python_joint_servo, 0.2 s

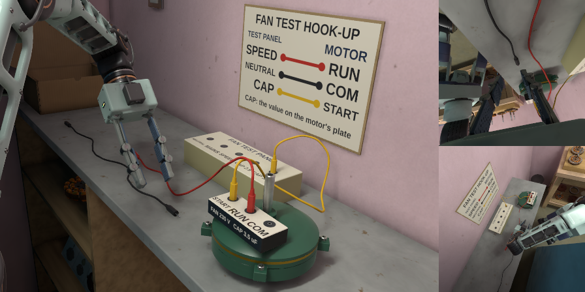R joints -15 40 -9 77 -21 97 -36, 477 -47 76, -46 -50 -73, 72 -69 2, 44. Torso joints 254. Base. Camera -208 -305 429, 91 18 -38, 21 -98 5
arm.servo_j([-0.262, 0.689, -0.160, 1.347, -0.367, 1.697, -0.625])
arm.gripper.move(0.044)
torso.move(0.254)
base.move(0.000, 0.000, 0.000)

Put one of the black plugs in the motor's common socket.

arm.servo_j([-0.260, 0.733, -0.156, 1.301, -0.404, 1.714, -0.680])
